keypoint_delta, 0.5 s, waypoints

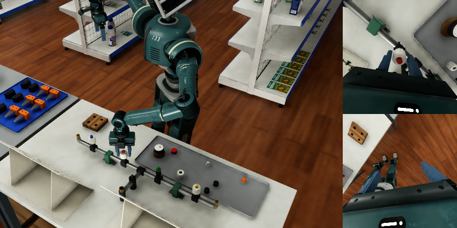R -381 901 1747, 0 100 0, -44 0 90, 110. L -207 1177 1108, 0 100 0, 100 0 -2, 42. Base. Camera 2127, 1 65 76, 100 -1 0

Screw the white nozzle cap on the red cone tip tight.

R500500500 L500500501469499553530499445 B500500500
